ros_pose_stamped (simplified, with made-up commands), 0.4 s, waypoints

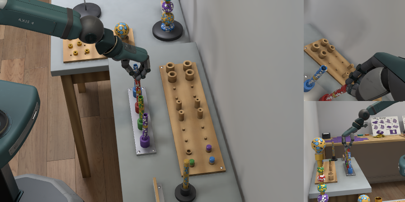R 475 205 157, 2 1 -100, 91 41 2, 0, tips 17 44 122, 24 55 125, 6 51 125. Base. Camera 835 -831 1210, -20 65 -73, 96 27 -2
pose: {position: {x: 0.4745, y: 0.2052, z: 0.1574}, orientation: {x: 0.543, y: 0.840, z: 0.010, w: 0.005}}
gripper: {position: 0.0000}
thumb: {thumb_x: 0.0165, thumb_y: 0.0437, thumb_z: 0.1218}
index: {index_x: 0.0242, index_y: 0.0549, index_z: 0.1254}
middle: {middle_x: 0.0061, middle_y: 0.0505, middle_z: 0.1246}
base: {forward: 0.0000, left: 0.0000, turn_left: 0.000}

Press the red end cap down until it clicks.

pose: {position: {x: 0.4764, y: 0.2058, z: 0.1494}, orientation: {x: 0.544, y: 0.839, z: 0.002, w: -0.001}}
thumb: {thumb_x: 0.0163, thumb_y: 0.0440, thumb_z: 0.1225}
index: {index_x: 0.0230, index_y: 0.0511, index_z: 0.1242}
middle: {middle_x: 0.0059, middle_y: 0.0491, middle_z: 0.1242}
base: {forward: -0.0006, left: 0.0000, turn_left: 0.000}
